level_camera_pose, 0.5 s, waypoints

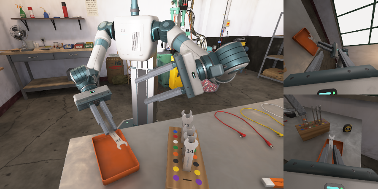R -114 324 391, 53 55 -65, -80 6 -60, 19. L 4 185 407, -92 39 6, -38 -92 8, 64. Camera 425, 0 44 90, 100 1 0
R472581348553555435420506440019 L501546352408539506462408508064

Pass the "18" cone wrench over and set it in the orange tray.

R473590344545562435418500443000 L503546352408539506461408508064
